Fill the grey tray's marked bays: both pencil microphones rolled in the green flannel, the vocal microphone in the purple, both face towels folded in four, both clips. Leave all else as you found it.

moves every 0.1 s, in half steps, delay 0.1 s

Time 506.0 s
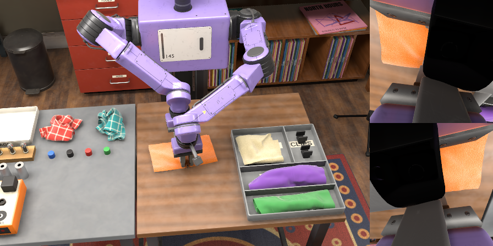C546 R491789505502599488402500479020e426689535 L496789483498599512598500521019e557723531

hold
hold
hold
R501510494500500498496 L501512496502502500496
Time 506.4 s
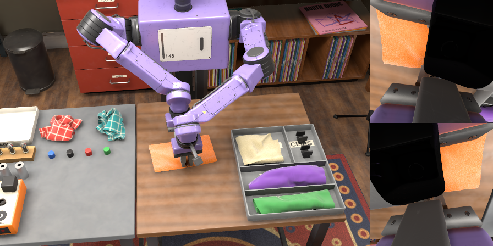C546 R491789505502599488402500479016e426689535 L496789483497599512598500521016e557723531

hold
hold
L499512494500500498500
R501510496500500500496 L499512494500500498496
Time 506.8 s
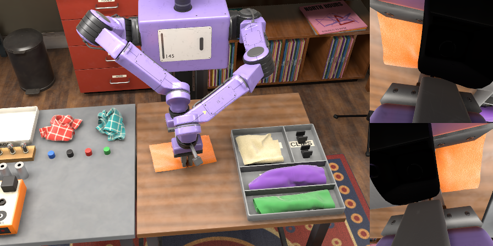C546 R491789505503599488402501480012e425689535 L496789483497599512598500520012e557723531

hold
L499512496502500500500
hold
R499512496502500502497 L501512494502500500497
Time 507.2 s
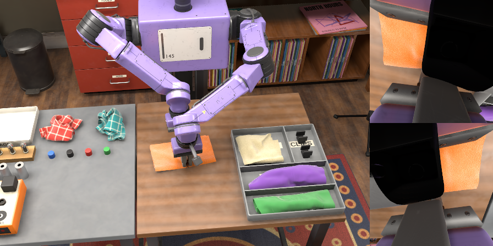C546 R491789505503599488402501480007e426689535 L496789483498599511598500520010e556723531

hold
R499510496
hold
hold
R501512496
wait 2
R499504496 L499504496
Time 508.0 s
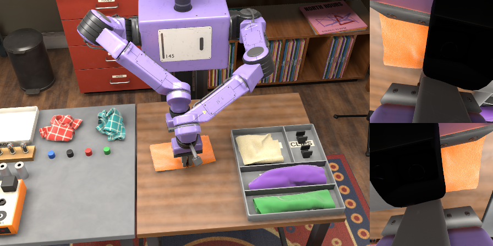C546 R491789505503599488402500480004e426689535 L496789483498599512598500520010e557723531

R499494496 L499494496
R499476494 L499476494
R501458496 L499458494500498500497
R500442498 L499442496
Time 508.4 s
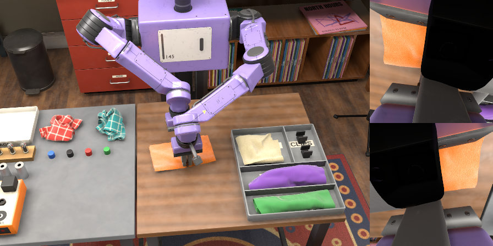C546 R491788504502599489402500480004e426688535 L496788483498599512598500520009e557722531

R500436498e474466531 L498436498
R500436498500498500500 L501436496502500500500
R501436496 L501438496
R501436496500498500500 L501436496502498500500
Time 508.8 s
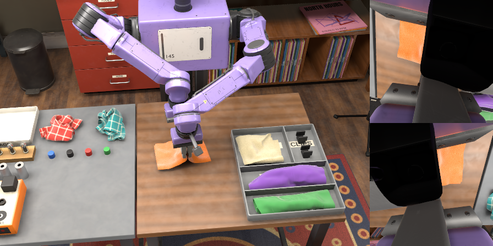C546 R491777504503599488402500479004e422684539 L496777483498599512598500521009e557716532

R502432498500496500500 L502432498e511458512
R504432501500494500500 L504430499500496500500e512456514
R504434503500494500500 L506434501500494500500e516458514
R506446501500492500500 L508446501500492500500
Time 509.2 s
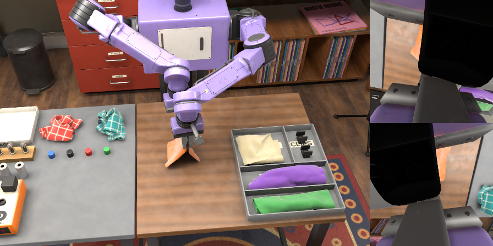C546 R491764504503599488403500477004e420681543 L496764483497599512597500523009e556711534

R506458501500490500500 L512458504500490500500
R510470503500486500500 L517470506502486500500
R515478506500482500500 L527478508502482500500
R521482507502478500500e493496505 L536482515502476500500
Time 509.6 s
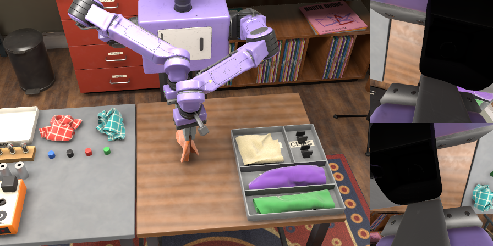C546 R492756505504599488404500471004e419679545 L499756485496599512596500529009e558706535

R527484510502472500500e496500501 L546484518500472500500
R533486511500468500500e500500498 L553486523500468500500
R537486513500464500500e504500501 L559486526500464500500
R540488516500460500500e508500497 L564488531502462500500
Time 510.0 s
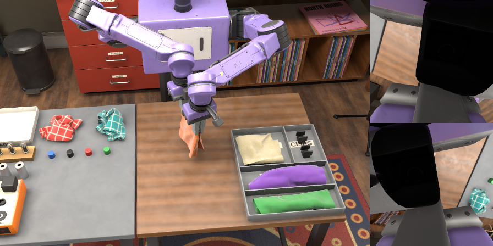C546 R497753507505599489410500456004e419680544 L506753488494599511589500545006e567702538

R542490516500460500500 L566490531502460500497
R544492516500458500500 L568492533502460500500
R544494516500460500500 L568494533502460498500
R544496516500462498500 L564496533502462498500
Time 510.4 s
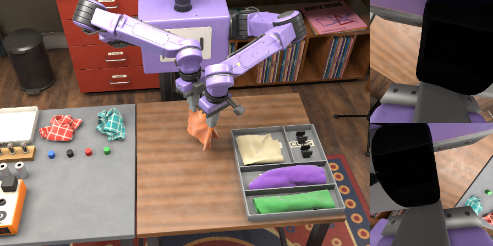C546 R504751510507599491423500436004e422681542 L518751494492599509577500564004e580697544

R542498516500464498500 L560496532502464500500e569482556
R540500516500466500500 L557500530500466500504e565488553
R539500513500470500500 L553500529500470500500
R538502515500470500500 L551502529500472500500
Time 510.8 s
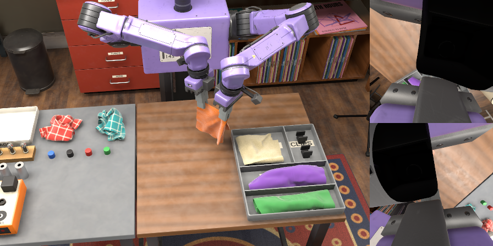C546 R510750513510599492437500423004e426683539 L527750500490599508563500578004e591695552

R538502515500472500500 L551502529502472500500
R540504516500472500500e523506493 L550504531502472500500
R542504516500472500500 L550504533502470498500
R544504516500470500500 L552504533500470498500
